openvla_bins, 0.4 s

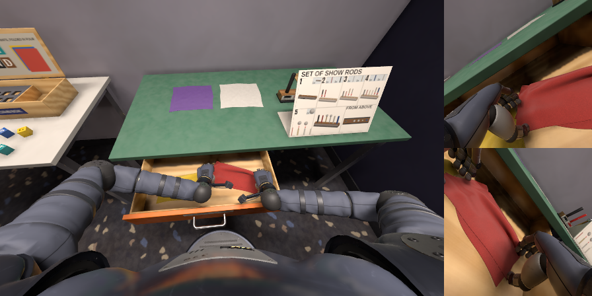R 180 171 732, 18 43 89, -11 -89 45, 44, tips 16 17 124, 21 77 125, 4 76 125, -13 77 122, -27 78 109. L -49 141 752, 11 40 91, 10 91 -41, 44, tips 16 -17 124, 21 -76 126, 4 -76 126, -12 -77 122, -28 -79 109. Base. Head -3 54. Camera 1381, 0 -58 -81

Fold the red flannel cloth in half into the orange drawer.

128 128 128 128 128 128 129 128 127 129 128 128 128 128 128 128 128 128 128 128 128 128 130 132 126 129 135 154 78 128 124 128 128 132 128 128 132 128 128 133 128 128 133 128 128 128 128 128 128
